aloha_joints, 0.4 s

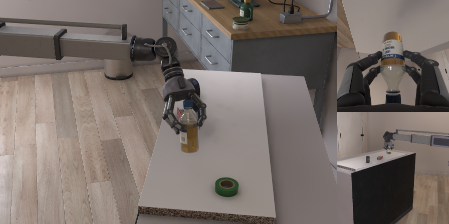R joints 69 191 206 -44 -68 -22, 258 -960 123, -46 -58 -67, 79 -62 0, 43, tips 18 -29 146, 18 30 146, -18 28 146, -18 -29 146. Torso joints 862. Camera -839 -1549 818, 76 46 -46, 52 -86 1
[1.197, 0.191, 0.206, -0.761, -1.184, -0.378, 0.34, 0.018, -0.029, 0.146, 0.018, 0.030, 0.146, -0.018, 0.028, 0.146, -0.018, -0.029, 0.146, 0.862]

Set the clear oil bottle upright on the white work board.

[1.211, 0.182, 0.198, -0.644, -1.215, -0.428, 0.22, 0.018, -0.016, 0.142, 0.018, 0.011, 0.140, -0.018, 0.010, 0.141, -0.018, -0.010, 0.141, 0.862]
